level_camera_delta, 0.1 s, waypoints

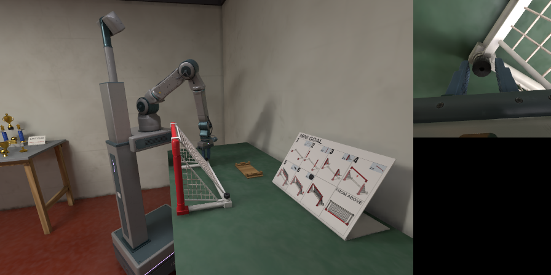R -21 432 1168, 0 100 -1, -66 -1 -75, 37. Base. Camera 492, -1 24 97, 100 4 0

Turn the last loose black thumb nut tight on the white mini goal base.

R499500501501395501501
